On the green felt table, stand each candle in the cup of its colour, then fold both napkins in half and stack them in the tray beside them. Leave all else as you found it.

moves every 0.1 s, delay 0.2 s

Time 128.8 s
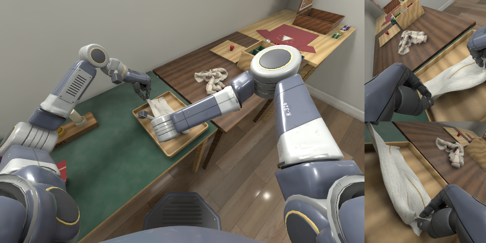C555 R491632335490599505542500591000t514536625i516552626m506544570r490540561l479540555e553548322 L459608364506599491416500445000t516463625i517450625m506455563r490457556l478458551e396584294 E500555

Rm500500497l500500498
Rm500500497r500501498l500501498
Rm500500497r500501498
Rm500501498l500501499
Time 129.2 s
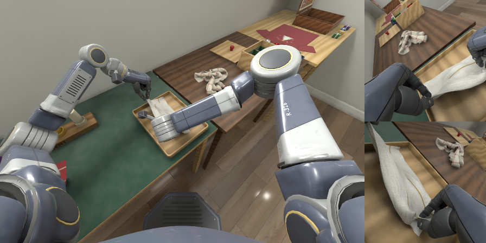C555 R491632335490599505542500591000t514536625i516552626m506544565r490541558l479540552e553548322 L459608364506599491416500445000t516463625i517450625m506455563r490457556l478458551e396584294 E500555

Rm500501498r500501499l500501499
Rr499501499
hold
Rr500501499
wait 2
R501496499500500500500
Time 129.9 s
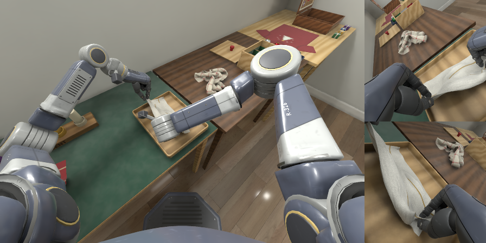C555 R491632335490599505542500591000t514536625i516552626m506545562r490543556l478542551e553548322 L459608364506599491416500445000t516463625i517450625m506455563r490457556l478458551e396584294 E500555

R501489499
R501485499501500500500
R500483499
R501484499e502489498
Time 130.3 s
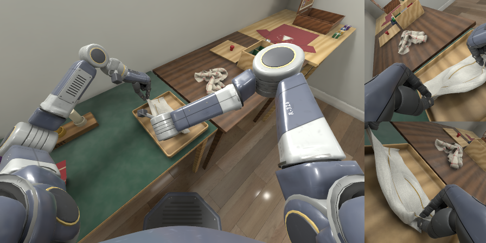C555 R491629335490599505542499591000t514537625i517552626m506545562r490543556l478542551e554546322 L459608363506599491416500445000t516463625i517450625m506455563r490457556l478458551e396584294 E500555

R501488499
R500493499
hold
hold
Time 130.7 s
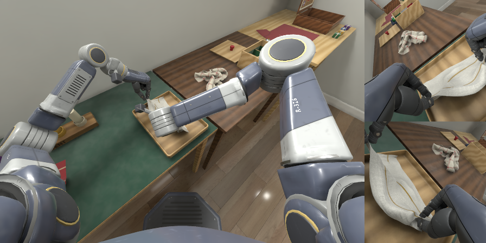C555 R491623335490599506542499591000t514537625i517552626m506545562r490543556l478542551e554543321 L459608363506599491416500445000t516463625i517450625m506455563r490457556l478458551e396583294 E500555

hold
R501494498500503500500 L499496498
R500487496500506500500 L496493496
R499478493500510500500 L491489493500498501500
R498472491500513500500e491488498 L488485491499497501500
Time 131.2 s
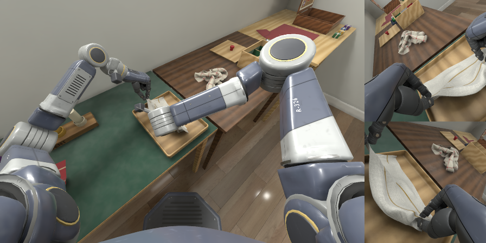C555 R491621334491599506546499589000t514537625i517552626m506545562r490543556l478542551e554542321 L458607363506599491416500445000t516463625i517450625m506455563r490457556l478458551e395583293 E500555

R497469490499514500500e489486497 L486482489499496501500
R496467490499514500500e488486496 L484482488498496502500
R494466490499508501500 L483482487497496502500
R491465490498500502500 L483481486497495502500
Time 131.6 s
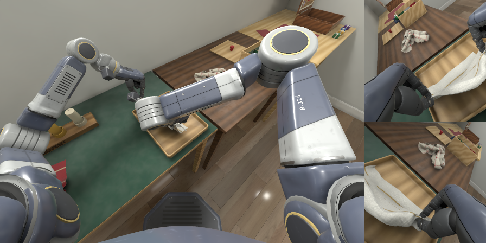C555 R489608331492599507563500577000t514537625i517552626m506545562r490543556l478542551e549536320 L452600359504599490420497441000t516463625i517450625m506455563r490457556l478458551e391580290 E500555

R488463489497494502500 L483480485498495502500
R486462488498491503500e501482494 L483480485498495502500e489487490
R484462488498490503500e500487495 L482481486497494501500
R483461488497489503500e498498499 L482481486497494502500
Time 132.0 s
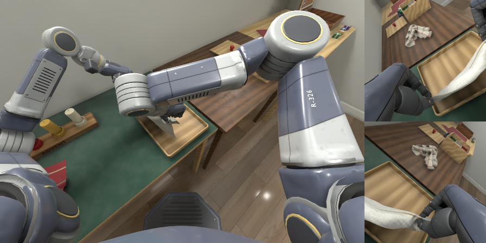C555 R485594327489599503560504580000t514537625i517552626m506545562r490543556l478542551e549529317 L444593353503599487424494436000t516463625i517450625m506455563r490457556l478458551e386575286 E500555

R483462489497489503500e496503501 L485483488497495502500
R485465490498490503500e493504501 L487485489498496501500
R489473491499493503500e494503501 L491489491498497501500
R492481493499495502500e494504501 L494493494
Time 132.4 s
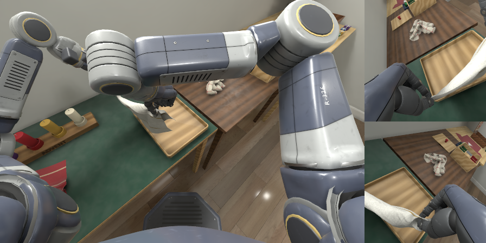C555 R477577322484599497546510588000t514537625i517552626m506545562r490543556l478542551e547529317 L437585348502599483430489430000t516463625i517450625m506455563r490457556l478458551e383571282 E500555

R496490497e496504501 L498496497
L500498499
hold
hold
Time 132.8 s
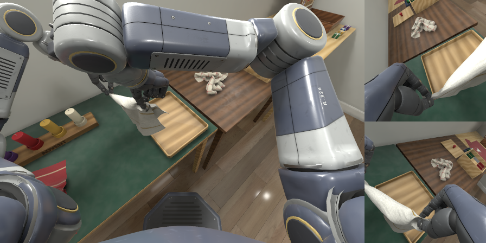C555 R474570320482598495540512591000t514537625i517552626m506545562r490543556l478542551e545530317 L434582346502598482431488428000t516463625i517450625m506455563r490457556l478458551e382569281 E500555

hold
hold
hold
hold
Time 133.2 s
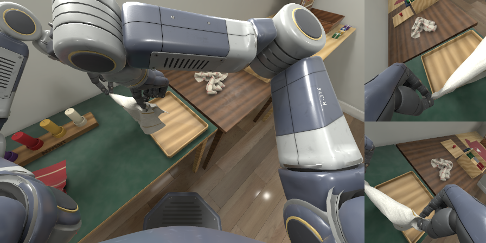C555 R474570320482598495540512591000t514537625i517552626m506545562r490543556l478542551e545530317 L434582346502598482431488428000t516463625i517450625m506455563r490457556l478458551e382569281 E500555

hold
hold
hold
hold
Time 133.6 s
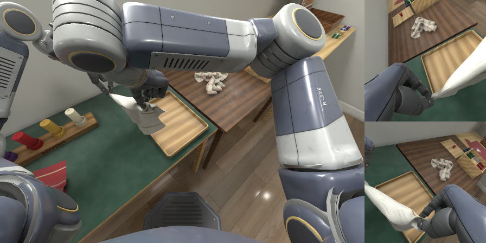C555 R474570320482598495540512591000t514537625i517552626m506545562r490543556l478542551e545530317 L434582346502598482431488428000t516463625i517450625m506455563r490457556l478458551e382569281 E500555

hold
hold
hold
hold
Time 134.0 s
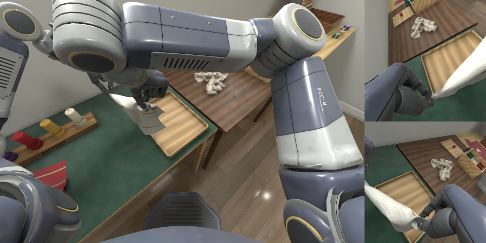C555 R474570320482598495540512591000t514537625i517552626m506545562r490543556l478542551e545530317 L434582346502598482431488428000t516463625i517450625m506455563r490457556l478458551e382569281 E500555

hold
hold
hold
hold
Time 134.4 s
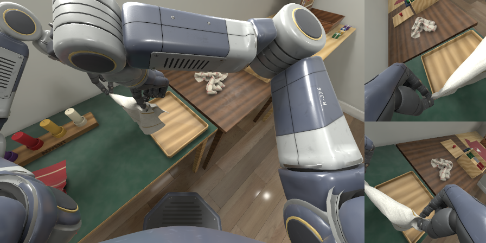C555 R474570320482598495540512591000t514537625i517552626m506545562r490543556l478542551e545530317 L434582346502598482431488428000t516463625i517450625m506455563r490457556l478458551e382569281 E500555

hold
hold
hold
hold
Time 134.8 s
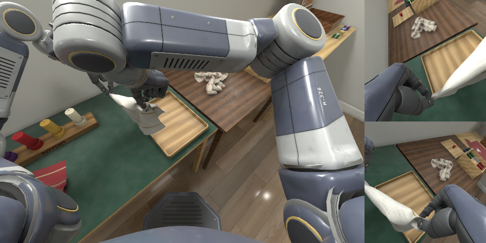C555 R474570320482598495540512591000t514537625i517552626m506545562r490543556l478542551e545530317 L434582346502598482431488428000t516463625i517450625m506455563r490457556l478458551e382569281 E500555

hold
R503508498500502500500e503497499 L506503502500502500500
R504517497500504500500e504495499 L513508505500506500500
R506524496500505500500e502502501 L520513509500510500500
R507530496500506500500e500511504 L524518512500513501500
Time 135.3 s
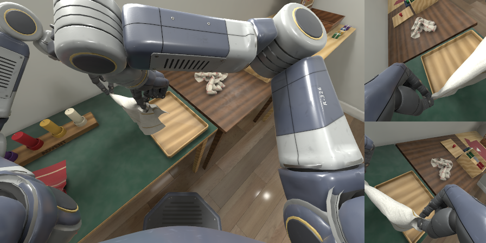C554 R474574319482598495543512589000t514537625i517552626m506545562r490543556l478542551e546529317 L437584347501598482428488431000t516463625i517450625m506455563r490457556l478458551e383570283 E500555

R507533496500507500500e499514505 L525523514501511501500
R508532497500507501500e500508503 L525525515501507500500
R510533500500507500500e504502501 L524527515501505500500
R514534503500507500500e506506502 L524529516501505500500
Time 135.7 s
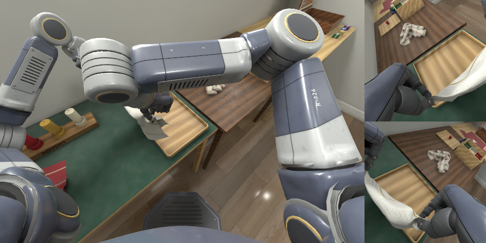C555 R477588318481598497552512585000t514537625i517552626m506545562r490543556l478542551e546533318 L447594353498598482418488444000t516463625i517450625m506455563r490457556l478458551e389574291 E500555

R517533508500507500500e510514505 L524529516501505500500
R520533512499506500500e513516505 L524529517501504501500
R521533513499506499500 L524530516501504501500
R521532513500506499500 L524529516501505500500
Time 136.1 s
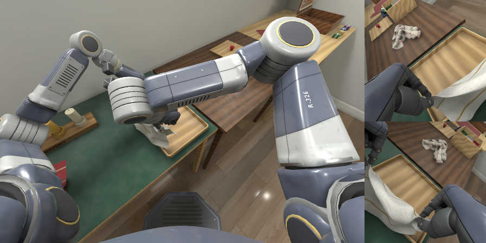C555 R484603322481598498560513579000t514537625i517552626m506545562r490543556l478542551e550537320 L457607361496598483415487450000t515463625i517450625m506455563r490457556l478458551e397578298 E500555

R520532514500506500500 L523528516501505500500
R520531514500506500500e514514502 L522526516501504500500
R520528513500505500500 L521522514501504500500
R518525513500505500500 L518519512501504500500
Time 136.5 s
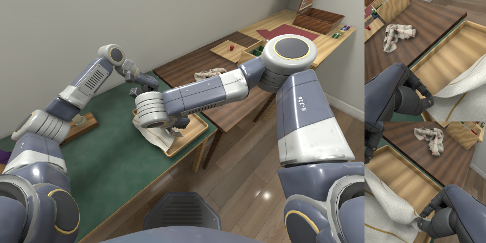C555 R492618328482598499567513573000t514537625i517552626m506545562r490543556l478542551e556545321 L467620369494598483411488456000t515463625i517450625m506455563r490457556l478458551e406582304 E500555

R517521512500504499500e513518501 L516516511501503501500
R515517511499504499500 L515513510502502501500
R513514509499503499500 L513511509502502500500
R510511507500502499500 L510509507501502500500
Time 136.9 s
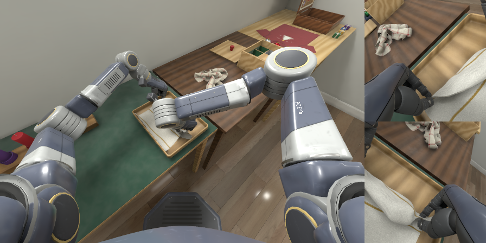C555 R500628334483599499572513568000t514537625i517552626m506545562r490543556l478542551e562552322 L474628375493599485409487460000t515463625i517450625m506455563r490457556l478458551e414583308 E500555

R505505503 L506504504
R502501501
L500499499
hold
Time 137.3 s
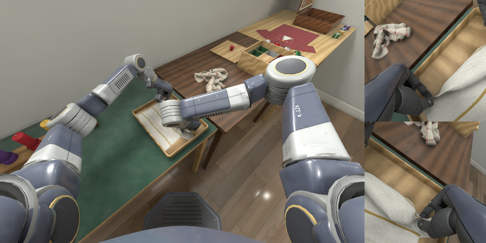C555 R502631336484599500573512567000t514537625i517552626m506545562r490543556l478542551e563553321 L477631377492599486408487462000t515463625i517450625m506455563r490457556l478458551e418583310 E500555

Rt503522492i504478490
R500499499t502512495i502488495m500499503r500499502l500499501 Lt501486495i502510496m500501503r500501502l500501501
R500498499t501495499i499509500m500498507r500498506l500499503 L501498499t500505498i499487501m500502507r500502506l501502505
Rt501482500i498525501m500500508r500497507l501497506 Lt500518499i498476501m500501507r500501506l500501506
R500498499t501480500i499525499m500500509r500499507l501498507 L500498499t500521500i498473500m500501508r500502508l501502507
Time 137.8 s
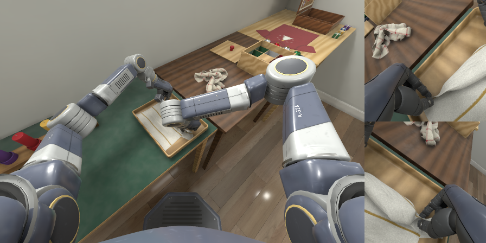C555 R502631336484599500574512567000t514536624i516553626m506544566r490541558l478541552e563553321 L477631377492599486408488462000t515463625i517449625m506456566r490458558l478459552e418583310 E500555

R501498499i499518499 L500497499t500516500i499483499m500501504
R501497499t500494500i500505499r500500502 Lt500506500m500500503
R500496499t500499500r500500502l500500501 L501496498m500499502l500500501
R500495499 L500494498
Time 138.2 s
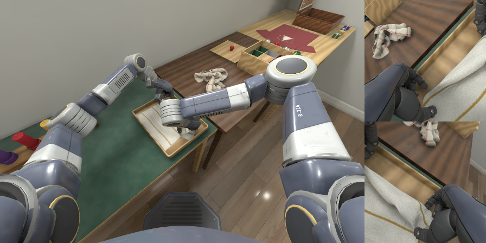C555 R502630336484599500574512567028t515517624i515577625m506544574r490540565l479539559e564553321 L477630377492599486408488462027t515482624i515424625m506457573r490460565l479461559e418583310 E500555

R500493498502500498500 L498491498501499497500m500500501
R500488498503499497500 L495487497502497495500e487500494
R500478496504496496500e495484499 L490478493503494494500
R500469495505493495500e497477498 L486470490503491494500
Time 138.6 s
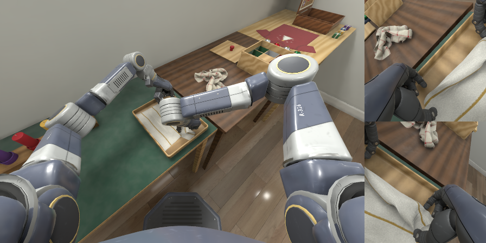C555 R502628336486599501574510567028t515517624i515576625m506544574r490540566l478539559e562551321 L476627377496599487409491461028t515483624i515423625m506456574r490460566l478461560e414583309 E500555

R499471495504492496500e497479497 L486472490502491495500
R500479495503494497500 L489480492501494497500
R501489497 L495490496500497499500
R501497500500499500500 L499496499
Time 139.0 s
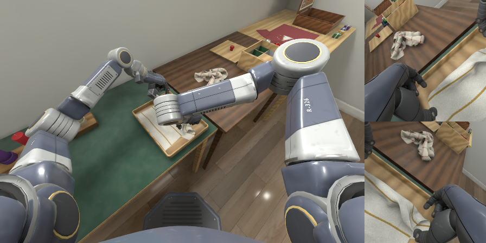C554 R502616335491599506567501574028t515517624i515576625m506544574r490540566l478539559e562542321 L471616373505599491414499450028t515483624i515423625m506457574r490460566l478461560e405583303 E500555

L501499499500500500500
hold
R499500498t500501500 L499500498
R494503495i500499500 L495503495t500495500i500504500m500500499l500500499
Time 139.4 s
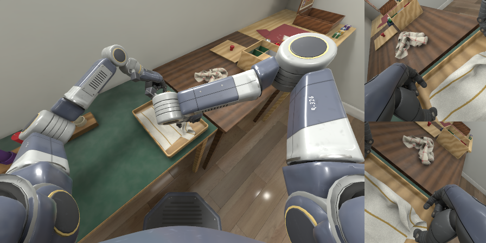C555 R502614335492599507566500575028t515517624i515576625m506544574r490540566l478539559e562541320 L470614373505599491414500448028t515483624i515423625m506457574r490460566l478461560e405583302 E500555

R489507493 L491507491t500499500i500501500m499500500l501500500
R481513489 L484513485500499500500t500495500i500504500m500500499
R474518485500501499500 L478518480t500502500i500499500m500500501
R472521484e464518502 L476522480500498500500
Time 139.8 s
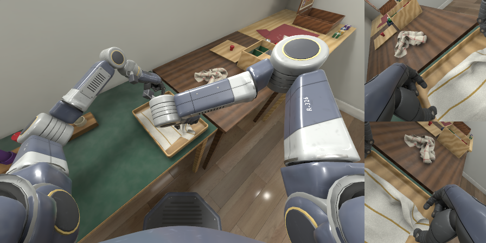C555 R497618332492599507566500575027t515518624i515576625m506544574r490540566l478539559e555545321 L466618369505599491415500448024t515480624i515425625m506457574r490460566l479461559e401586298 E500555

R475522486500501500500e466517499 L479522482
R484520490e479514499 L487519488500498500500
R493516495500501501500e489511499 L494516494
R499513498e493508499 L499513497m500500499
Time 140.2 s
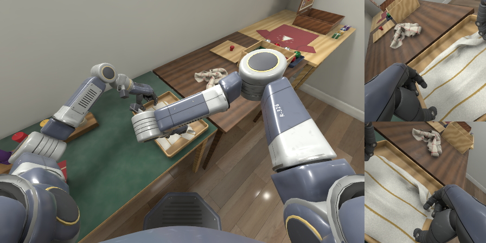C555 R487626327493600507567500574027t515518624i515576625m506544574r490540566l478539559e542552322 L458627362506599491416500446027t515482624i515425625m506457575r490460566l479461560e397594288 E500555

R501511499 L501511498
R501508499 L501508499
R500506499 L501506499
hold
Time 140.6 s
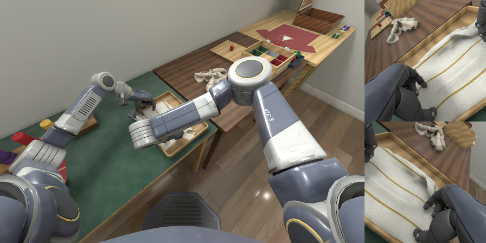C555 R486632326492599507568500574027t515518624i515576625m506544574r490540566l478539559e541555321 L456632361506599491416500445027t515482624i515425625m506457574r490460566l479461560e397596286 E500555

R501502499500500500500
hold
Rt500499500
Rt500503500i500496500 Lt500496500i500503500
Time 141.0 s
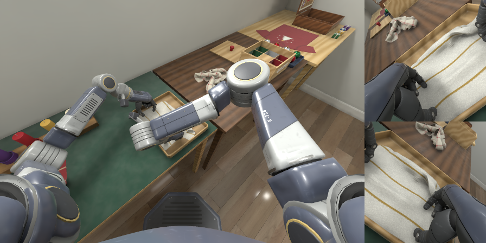C554 R486633326493599507568500574027t515518624i515576625m506544574r490540566l478539559e540556322 L456633362506599492416500445027t515482624i515425625m506457574r490460566l479461560e397596286 E500555

Rt500504500 Lt500495500i500504500
Ri500496500
Rt500504500i500495500 Lt500495500i500504500
Rt500504500
Rt500504500i500495500 Lt500496500i500504500
Rt500504500i500495500 Lt500496500i500504500
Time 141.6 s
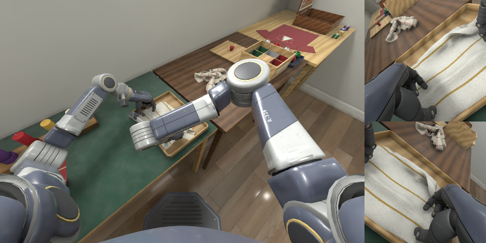C554 R486633327493599507568500574021t515522624i515572625m506544574r490540566l478539559e540556322 L456633362506599491416500445021t515479624i515429625m506457574r490460566l479461560e397596286 E500555

Rt500504500i500495500 Lt500495500
Rt500504500i500495500 Lt500495500i500504500
Rt500504500i500494500 Lt500495500i500504500
Rt500504500i500494500 Lt500495500i500504500
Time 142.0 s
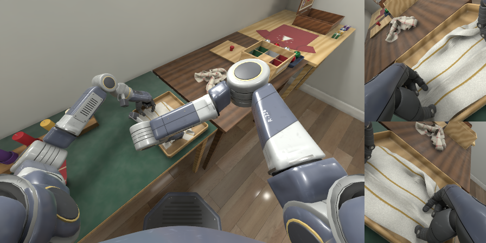C554 R486633327493599508568499574015t515525624i515568626m506544574r490540566l478539559e540556322 L456633362506599491416500445016t515476625i515433625m506457574r490460566l479461560e397596286 E500555

Rt500504500i501494500 Lt500494500i500504500
Rt500504500i501493500 Lt500494500i500504500
Rt500504500i501493500 Lt499494499i500504500
Rt500505500i501493500 Lt499494499i500505500
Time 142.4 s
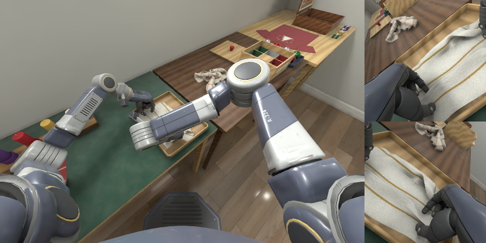C554 R486633327493599508568499574009t515529624i515563626m506544574r490540566l478539559e540556322 L456633362506599491416500445011t516472625i516437625m506457574r490460566l479461560e397596286 E500555

Rt500505500i501493500 Lt499494500i500505500
Rt500505500i501492499 Lt500496500i501505500
Rt500505500i501492499 Lt500496500i500505500
Rt500505500i501492498 Lt500495500i500506500
